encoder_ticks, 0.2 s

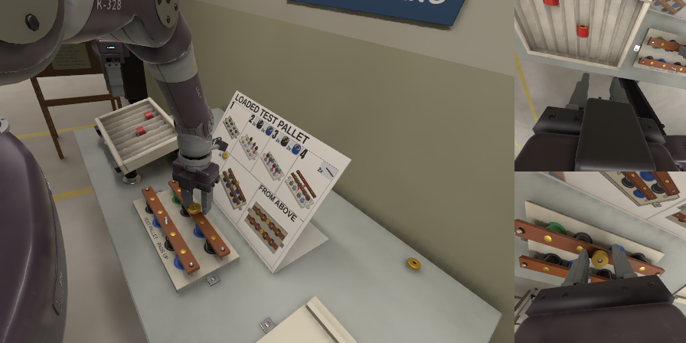R joints -44 54 27 67 -1 32 -166, 399 136 67, 1 0 -100, 51 -86 0, 43. L joints 44 6 37 94 0 42 -44, 321 441 265, 1 0 -100, 0 -100 0, 40. Torso joints 853. Base. Camera 192 -302 514, 54 61 -57, 79 -60 11
1548,2665,2350,2806,2041,2414,155,43,2550,2119,2472,3118,2052,2528,1545,40,853,0,0,2048

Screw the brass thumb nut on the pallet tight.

1548,2664,2350,2807,2041,2415,155,25,2550,2119,2472,3118,2051,2528,1546,40,853,0,0,2048
